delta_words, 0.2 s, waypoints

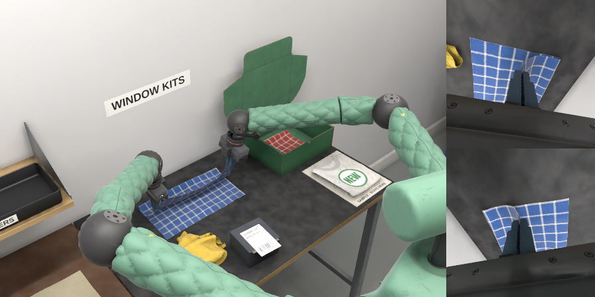R 6 1145 1441, -17 98 5, 62 15 -77, 2. L -247 1145 1237, -1 98 18, -64 -14 75, 2. Base. Camera 1223, -1 59 81, 100 2 0

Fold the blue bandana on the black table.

R right 3 down 4 near 4 tipaway 0 open 1 L right 3 down 5 near 5 tipright 1 close 2 B500500500
